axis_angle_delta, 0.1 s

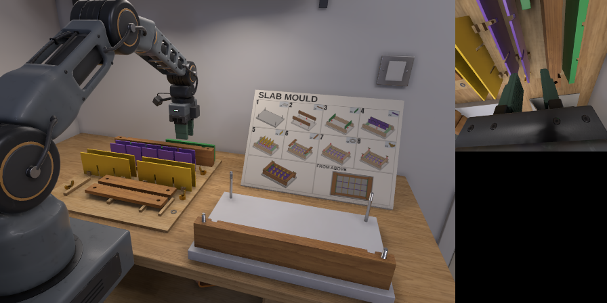R 639 -1 132, 0 -1 -100, 100 0 0, 30. Base. Camera -201 -400 463, 88 27 -39, 30 -96 1

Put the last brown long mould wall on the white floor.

position: 3.2 3.4 -0.3; rotation: 0.63 -0.77 0.11 0.3
base: 0.0 0.0 0.0
